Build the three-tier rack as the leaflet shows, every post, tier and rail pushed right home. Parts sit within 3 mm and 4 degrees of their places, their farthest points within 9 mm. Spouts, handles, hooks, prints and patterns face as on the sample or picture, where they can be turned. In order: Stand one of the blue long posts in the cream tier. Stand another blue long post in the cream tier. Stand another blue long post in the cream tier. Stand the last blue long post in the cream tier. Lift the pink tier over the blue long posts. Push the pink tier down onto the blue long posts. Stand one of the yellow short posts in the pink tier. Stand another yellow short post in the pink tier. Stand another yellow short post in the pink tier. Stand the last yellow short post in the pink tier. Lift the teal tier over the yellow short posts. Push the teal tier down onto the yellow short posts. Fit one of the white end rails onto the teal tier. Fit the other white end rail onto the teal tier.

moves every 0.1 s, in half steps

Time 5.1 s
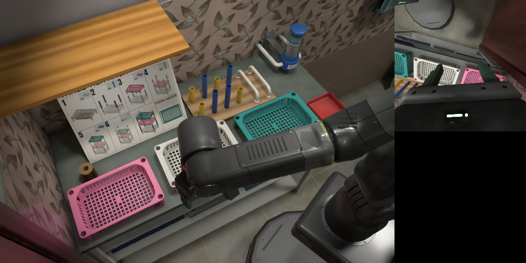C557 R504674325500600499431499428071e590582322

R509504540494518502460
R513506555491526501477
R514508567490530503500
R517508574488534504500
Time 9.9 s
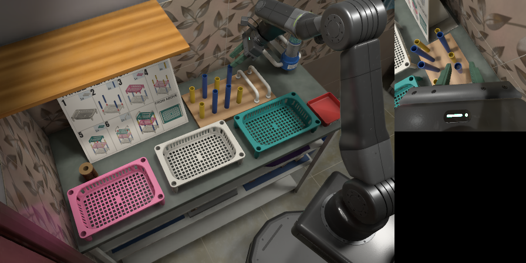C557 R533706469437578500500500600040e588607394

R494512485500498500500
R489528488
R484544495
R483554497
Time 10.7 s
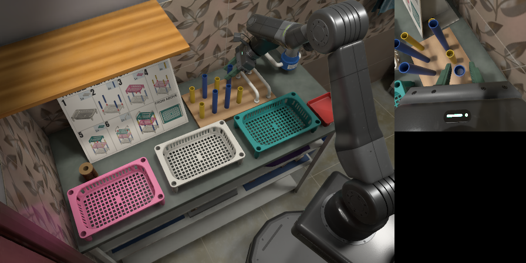C557 R528722468437578499499500600040e583614399

hold
hold
R500498497500500500460
hold
R498500497
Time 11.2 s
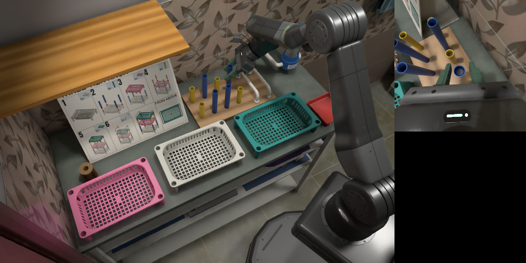C557 R528722468437578499499500600030e583615400

hold
hold
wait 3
R500486497
R500472497
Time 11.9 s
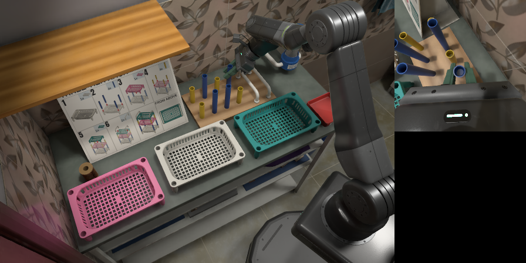C557 R528722468437578499499500600019e583614399

R502450496
R506432491502500499500
R512416476503498498500
R518408460
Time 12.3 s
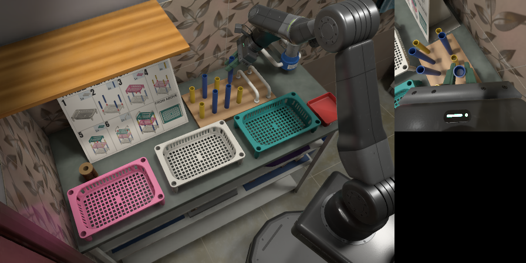C557 R529708466438578500498499600019e586607392

R523412444502496496500
R524420431502496496500
R520432416502496496500
R513446406502496496500
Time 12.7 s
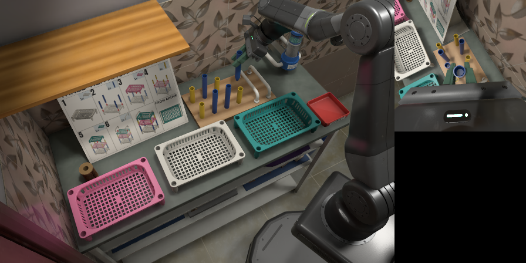C557 R534691452439580500496497600019e592594376

R494466400500494497500
R474482400499494498500
R452496406500492500500
R437506413501492502500
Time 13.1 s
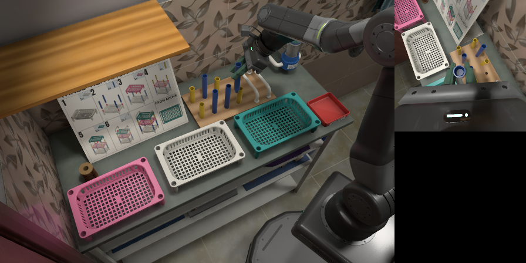C557 R529687431441580497491497600019e594587361

R432516416501494502500
R433522418502496503500
R433526418502496506500
R433526418502496506500
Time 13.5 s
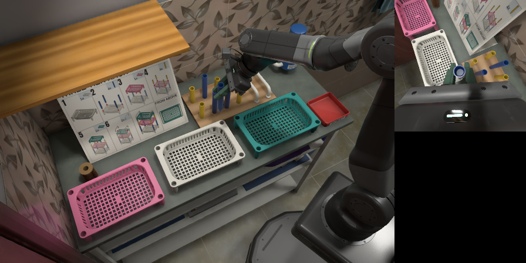C557 R514692413439579496488495599019e590586354

R429524423504494505500
R422520430501494504500
R413516442498492504500
R410510451497488502500
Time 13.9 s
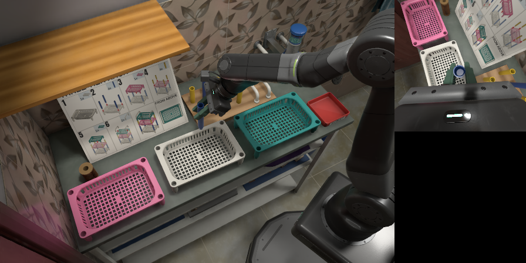C557 R497696398437577494483494598019e582588352

R416506462498488501500
R430502472498490501500
R450500482498494501500
R469500488498496501500
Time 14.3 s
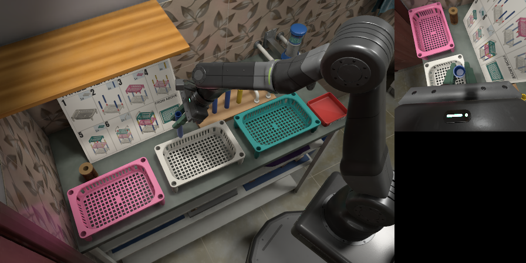C557 R481698392438577488476496597019e572591352

R486498495498498501500
hold
hold
R502498499
